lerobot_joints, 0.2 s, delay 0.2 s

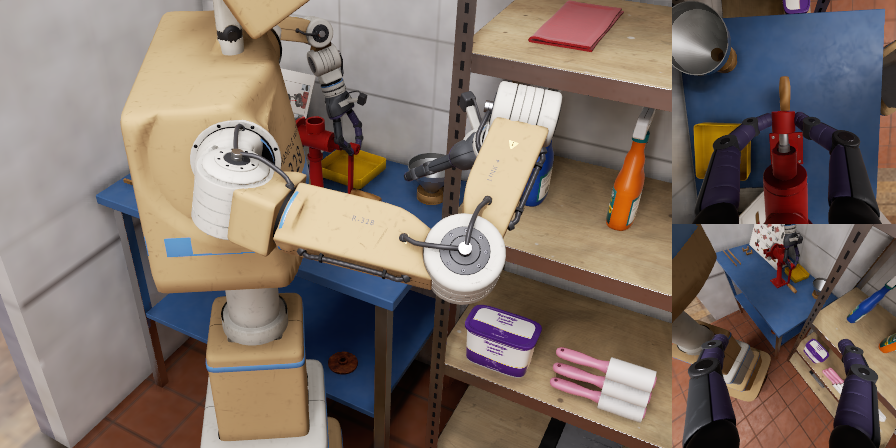R joints 78 26 -48 98 -84 21 147, 356 -29 505, -18 76 -63, 96 28 7, 126, tips 0 -74 146, 0 74 147. L joints -48 70 35 86 -62 4 126, 239 588 205, 28 -18 -94, -56 -83 -1, 20, tips 0 18 145, 0 -19 146. Torso joints 712. Base. Camera 119 -1039 1104, 3 82 -57, 100 -6 -2
{"right_j1.pos": 78.0, "right_j2.pos": 26.1, "right_j3.pos": -48.0, "right_j4.pos": 97.5, "right_j5.pos": -83.7, "right_j6.pos": 21.3, "right_j7.pos": 147.2, "right_grip.pos": 100, "right_thumb_x.pos": 0.0, "right_thumb_y.pos": -74.4, "right_thumb_z.pos": 146.1, "right_index_x.pos": 0.0, "right_index_y.pos": 73.6, "right_index_z.pos": 146.7, "left_j1.pos": -47.6, "left_j2.pos": 70.3, "left_j3.pos": 35.0, "left_j4.pos": 85.9, "left_j5.pos": -62.4, "left_j6.pos": 3.6, "left_j7.pos": 126.0, "left_grip.pos": 16, "left_thumb_x.pos": 0.0, "left_thumb_y.pos": 18.0, "left_thumb_z.pos": 145.5, "left_index_x.pos": 0.0, "left_index_y.pos": -18.8, "left_index_z.pos": 146.4, "t1.pos": 712.0, "forward.pos": 0.0, "left.pos": 0.0, "turn_left.pos": 0.0}

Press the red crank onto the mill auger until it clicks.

{"right_j1.pos": 78.0, "right_j2.pos": 26.1, "right_j3.pos": -47.9, "right_j4.pos": 97.6, "right_j5.pos": -83.7, "right_j6.pos": 21.3, "right_j7.pos": 147.2, "right_grip.pos": 100, "right_thumb_x.pos": 0.0, "right_thumb_y.pos": -74.4, "right_thumb_z.pos": 146.1, "right_index_x.pos": 0.0, "right_index_y.pos": 73.6, "right_index_z.pos": 146.8, "left_j1.pos": -48.3, "left_j2.pos": 69.9, "left_j3.pos": 36.2, "left_j4.pos": 85.8, "left_j5.pos": -63.0, "left_j6.pos": 3.7, "left_j7.pos": 125.4, "left_grip.pos": 4, "left_thumb_x.pos": 0.0, "left_thumb_y.pos": -6.7, "left_thumb_z.pos": 133.9, "left_index_x.pos": 0.0, "left_index_y.pos": 18.9, "left_index_z.pos": 125.0, "t1.pos": 712.1, "forward.pos": 0.0, "left.pos": 0.0, "turn_left.pos": 0.0}
